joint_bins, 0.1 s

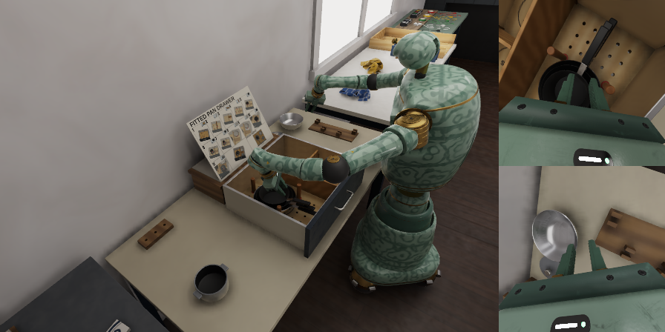R joints 62 44 -51 88 79 -102 -47, 610 -329 843, 34 -11 -94, -88 -38 -27, 26. L joints 88 54 -87 64 148 -122 58, 501 398 868, -35 -27 -90, -15 96 -24, 28. Torso joints 270. Base. Camera 158 1271 1768, 38 -68 -63, -90 -43 -8

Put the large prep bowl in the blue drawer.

126 124 130 121 125 136 134 59 129 122 126 121 132 117 121 65 128 128 128 128
